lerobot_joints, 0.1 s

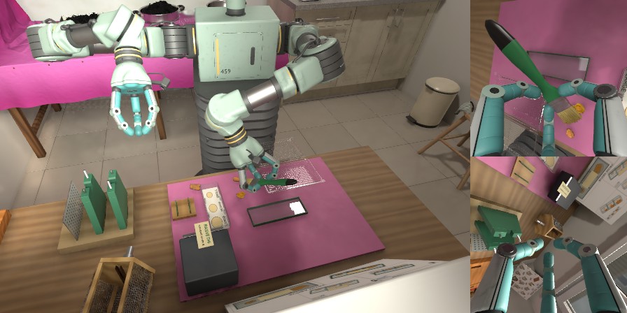R joints 112 64 -84 129 -134 100 -156, 499 -284 289, 67 5 -74, 73 17 66, 20, tips 0 -18 146, 15 9 147, -15 9 147. L joints 103 -3 -113 88 -131 115 7, 518 22 90, 27 45 -85, 74 -66 -11, 30, tips 0 24 132, 17 -11 131, -21 -12 132. Torso joints 296. Base. Camera 1051 -126 688, -73 9 -67, 12 99 1
{"right_j1.pos": 111.8, "right_j2.pos": 64.4, "right_j3.pos": -84.3, "right_j4.pos": 129.3, "right_j5.pos": -134.4, "right_j6.pos": 100.2, "right_j7.pos": -155.8, "right_grip.pos": 14, "right_thumb_x.pos": 0.0, "right_thumb_y.pos": -18.2, "right_thumb_z.pos": 146.4, "right_index_x.pos": 15.5, "right_index_y.pos": 9.0, "right_index_z.pos": 146.6, "right_middle_x.pos": -15.1, "right_middle_y.pos": 8.5, "right_middle_z.pos": 146.6, "left_j1.pos": 103.4, "left_j2.pos": -2.6, "left_j3.pos": -113.3, "left_j4.pos": 88.2, "left_j5.pos": -131.1, "left_j6.pos": 114.8, "left_j7.pos": 6.7, "left_grip.pos": 21, "left_thumb_x.pos": 0.0, "left_thumb_y.pos": 24.3, "left_thumb_z.pos": 131.8, "left_index_x.pos": 17.5, "left_index_y.pos": -11.3, "left_index_z.pos": 130.7, "left_middle_x.pos": -21.1, "left_middle_y.pos": -11.9, "left_middle_z.pos": 131.6, "t1.pos": 296.1, "forward.pos": 0.0, "left.pos": 0.0, "turn_left.pos": 0.0}

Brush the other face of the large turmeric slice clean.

{"right_j1.pos": 112.3, "right_j2.pos": 70.8, "right_j3.pos": -85.0, "right_j4.pos": 126.6, "right_j5.pos": -134.9, "right_j6.pos": 100.6, "right_j7.pos": -159.1, "right_grip.pos": 14, "right_thumb_x.pos": 0.0, "right_thumb_y.pos": -18.3, "right_thumb_z.pos": 147.1, "right_index_x.pos": 15.5, "right_index_y.pos": 8.7, "right_index_z.pos": 147.0, "right_middle_x.pos": -15.5, "right_middle_y.pos": 8.6, "right_middle_z.pos": 146.7, "left_j1.pos": 102.9, "left_j2.pos": -2.9, "left_j3.pos": -111.0, "left_j4.pos": 87.9, "left_j5.pos": -128.8, "left_j6.pos": 113.4, "left_j7.pos": -2.8, "left_grip.pos": 11, "left_thumb_x.pos": 0.0, "left_thumb_y.pos": 19.1, "left_thumb_z.pos": 129.1, "left_index_x.pos": 16.7, "left_index_y.pos": -9.2, "left_index_z.pos": 129.8, "left_middle_x.pos": -19.0, "left_middle_y.pos": -7.7, "left_middle_z.pos": 130.3, "t1.pos": 296.5, "forward.pos": 0.2, "left.pos": -0.2, "turn_left.pos": 0.0}
